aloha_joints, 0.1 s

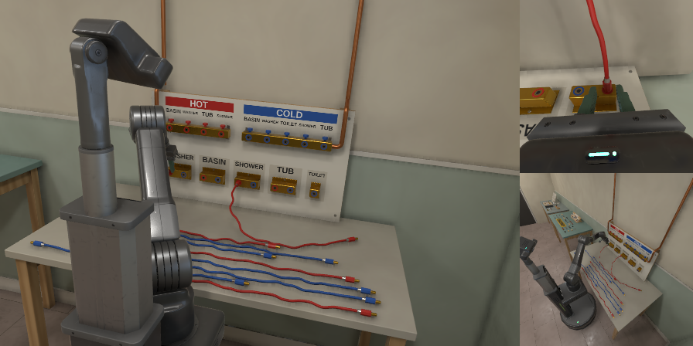R joints -34 56 45 -16 58 37, 755 329 958, 43 1 -90, -5 100 -1, 36. Torso joints 397. Base. Camera -701 -381 1531, 92 19 -34, 23 -97 6
[-0.592, 0.977, 0.778, -0.278, 1.018, 0.644, 0.32, 0.397, 0.000, 0.000, 0.000]

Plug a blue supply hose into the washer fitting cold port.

[-0.593, 0.865, 0.894, -0.215, 0.975, 0.483, 0.32, 0.397, 0.000, 0.000, 0.000]
